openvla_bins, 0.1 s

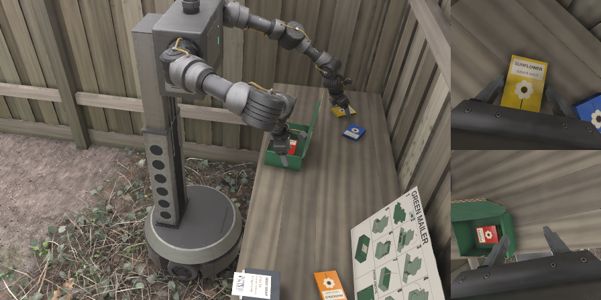R 238 20 1503, 29 63 72, -20 78 -60, 70. L 604 -206 1993, 44 58 69, 32 61 -72, 86. Base. Camera 1948, 1 -76 -65

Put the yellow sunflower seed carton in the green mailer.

128 128 128 128 128 128 163 128 128 128 128 128 128 192 128 128 128
